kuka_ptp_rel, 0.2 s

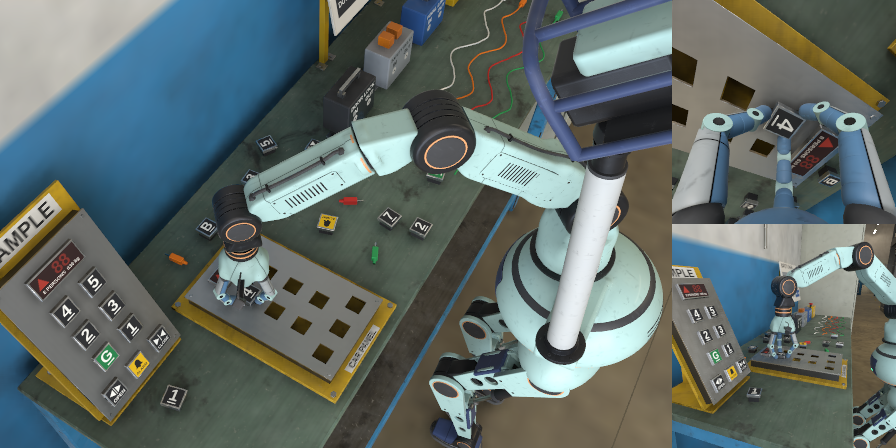R joints -42 44 67 -6 64 45, 453 418 54, 0 0 -100, 100 -1 0, 38, tips 0 -24 146, 24 14 146, -24 14 146. Torso joints 268. Base. Camera -20 957 1263, 28 -51 -81, -87 -50 2

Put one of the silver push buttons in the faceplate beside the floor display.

GRIP(37.4)
SET_thumb({thumb_x 0.0, thumb_y -10.5, thumb_z 3.2})
SET_index({index_x 16.5, index_y 7.0, index_z 6.0})
SET_middle({middle_x -17.3, middle_y 7.6, middle_z 6.8})
